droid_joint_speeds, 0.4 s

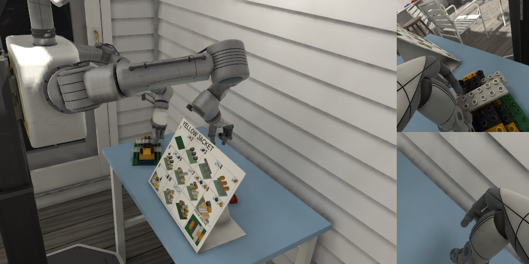R joints 97 51 -111 103 -128 42 -93, 629 -135 904, 0 0 -100, 98 18 0, 26, tips 14 21 134, 16 80 135, 7 47 80, -11 44 71. L joints 57 54 -74 112 106 -60 -54, 466 138 821, -16 6 -99, 39 92 -1, 22, tips 15 -24 123, 17 -78 123, 7 -47 77, -11 -44 68. Torso joints 739. Base. Camera -99 -1097 1572, 49 74 -46, 85 -52 6

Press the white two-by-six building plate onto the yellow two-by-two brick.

[0.00, 0.00, 0.00, 0.00, 0.00, 0.00, 0.00, 0.75, 0.000, 0.000, 0.000, 0.000, 0.000, 0.000, 0.000, 0.000, 0.000, 0.000, 0.000, 0.000, 0.02, 0.02, 0.02, 0.03, 0.02, -0.01, 0.02, 0.78, 0.000, -0.001, -0.002, 0.000, 0.000, 0.000, 0.000, 0.000, 0.002, 0.000, 0.000, 0.002, 0.000, 0.000, 0.000, 0.000]
